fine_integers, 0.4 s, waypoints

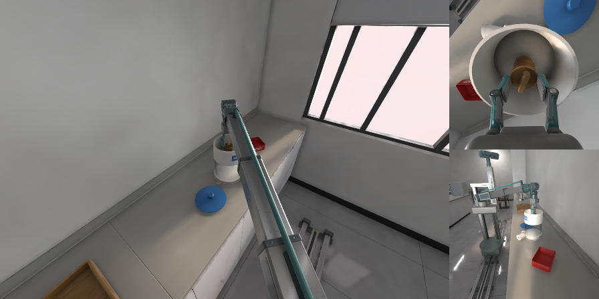R 680 684 258, 1 0 -100, -84 55 -1, 51. Base. Camera 24 222 833, 63 47 -61, 60 -80 0
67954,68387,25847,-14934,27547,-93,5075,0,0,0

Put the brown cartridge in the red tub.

67967,68363,25850,-14932,27555,-94,0,0,0,0
